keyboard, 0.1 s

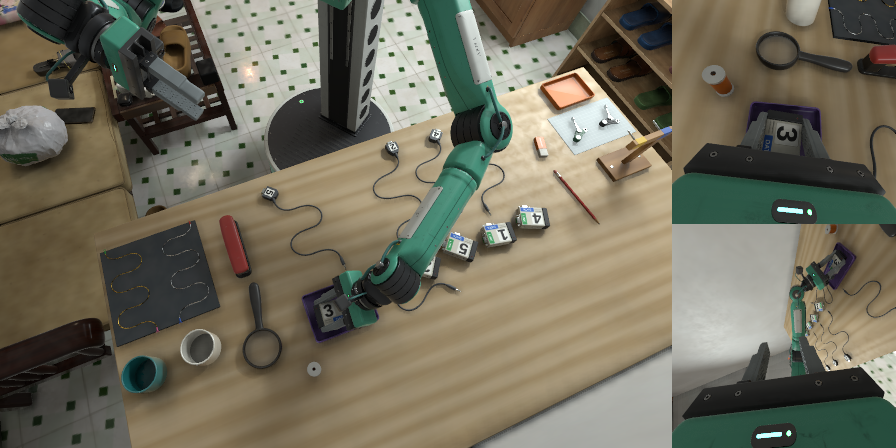R -205 449 380, 81 40 -42, -34 92 20, 44. L -15 843 136, -65 73 -19, -28 0 96, 49. Camera 869, 1 92 38, 100 -1 0

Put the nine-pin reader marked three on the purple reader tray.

L> f1 x10
